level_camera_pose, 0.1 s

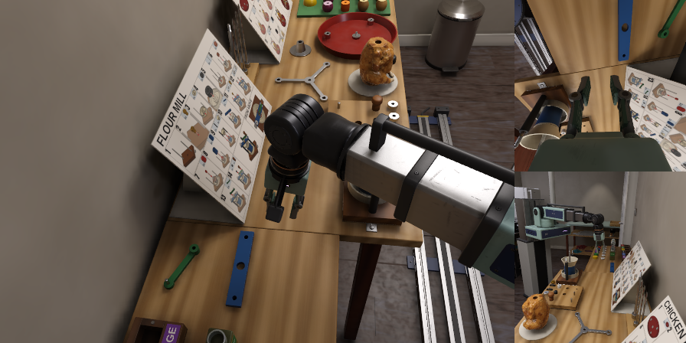R -18 623 431, -14 99 4, -96 -14 24, 34. Camera 779, -8 76 64, 99 11 0
R496656358486599504404486524034

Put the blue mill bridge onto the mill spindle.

R482665352492600501402492520034
